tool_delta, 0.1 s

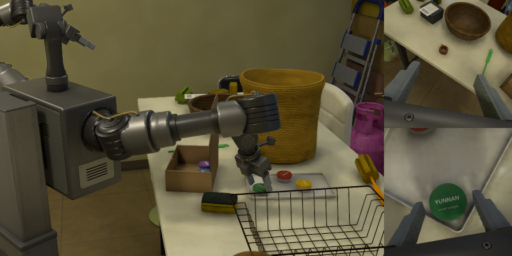R 208 761 1564, 29 93 24, 64 0 -77, 68. L -414 380 2045, 67 60 42, 54 0 -84, 78. Base. Camera 800, -1 34 94, 100 2 0

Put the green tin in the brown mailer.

R498500509500500500500 L500500500 B500500500
